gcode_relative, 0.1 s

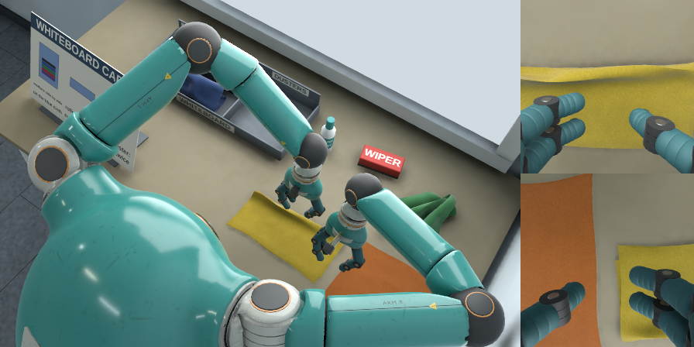R 345 -228 100, -21 0 -98, 0 100 0, 35, tips 0 -26 145, 12 25 147, -12 25 147. L 409 -90 91, -1 0 -100, 0 -100 0, 34, tips 0 26 145, 12 -26 147, -12 -25 147. Base. Camera -176 -375 1264, 44 30 -85, 60 -80 3

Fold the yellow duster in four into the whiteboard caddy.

T1 G91 G1 X0.0 Y0.0 Z0.0 A0.0 B0.0 C0.0 S34.4
T2 G91 G1 X-3.4 Y0.8 Z-11.4 A0.0 B0.0 C0.0 S34.6
